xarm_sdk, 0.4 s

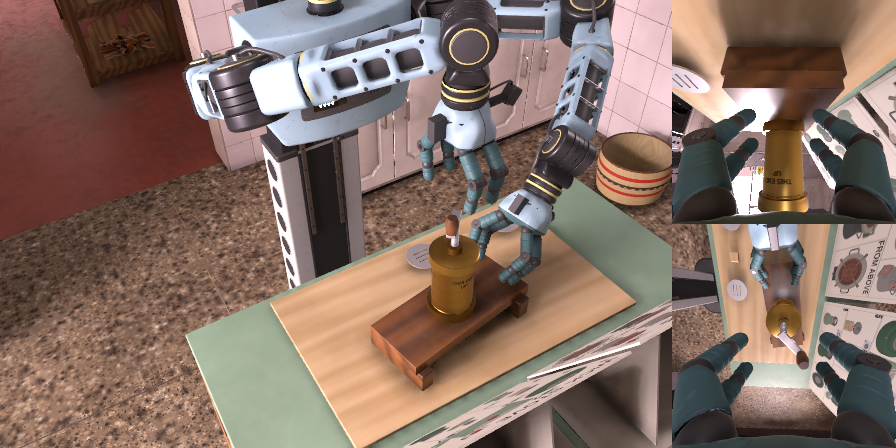R 516 -28 329, 0 0 -100, 100 7 0, 74, tips 19 -45 131, 19 45 131, -19 45 131, -19 -45 131. L 499 66 103, 12 -70 -71, 99 17 0, 58, tips 19 38 131, 19 -37 131, -19 -37 131, -19 38 131. Base. Camera 1071 -458 882, -69 29 -66, 46 89 -8
right.set_servo_cartesian([515.9, -27.9, 329.4, -180.0, 0.1, 93.7])
right.set_gripper_position(561)
right.move_thumb(19.2, -44.8, 130.7)
right.move_index(18.6, 45.0, 131.2)
right.move_middle(-18.6, 45.1, 131.0)
right.move_ring(-18.6, -44.6, 131.1)
left.set_servo_cartesian([499.1, 65.6, 103.4, -179.8, 44.9, 99.7])
left.set_gripper_position(444)
left.move_thumb(18.6, 37.5, 131.3)
left.move_index(18.6, -37.0, 130.9)
left.move_middle(-18.6, -37.5, 130.7)
left.move_ring(-18.6, 37.8, 130.8)
base.move(0.0, 0.0, 0.0)

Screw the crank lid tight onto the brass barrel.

right.set_servo_cartesian([515.2, -28.0, 270.8, -179.8, 0.0, 136.8])
right.set_gripper_position(557)
right.move_thumb(19.1, -45.0, 130.7)
right.move_index(18.6, 44.8, 131.2)
right.move_middle(-18.6, 44.9, 131.1)
right.move_ring(-18.6, -44.0, 131.2)
left.set_servo_cartesian([498.9, 65.5, 103.4, -179.8, 44.9, 99.7])
left.set_gripper_position(440)
left.move_thumb(18.5, 37.5, 131.4)
left.move_index(18.6, -37.0, 130.6)
left.move_middle(-18.6, -37.4, 130.7)
left.move_ring(-18.6, 37.5, 130.8)
